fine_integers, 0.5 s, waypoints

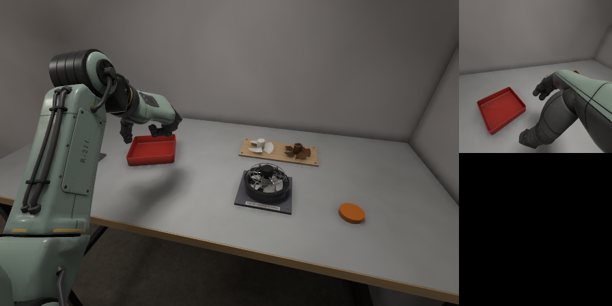R 354 366 1027, -4 49 -87, 100 8 0, 86, tips 20 3 149, 31 108 150, 8 109 150, -13 48 79. Base. Camera 213 -198 1312, 49 68 -54, 82 -58 1
35352,36626,102714,-18419,-19980,-4855,8622,1972,331,14856,3055,10843,15027,847,10883,14994,-1329,4812,7918,0,0,0

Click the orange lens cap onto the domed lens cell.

46110,21782,101933,-21803,-17089,-5690,8599,1903,402,14853,3052,10863,15026,843,10903,14995,-1332,4869,7888,-8,-1,0
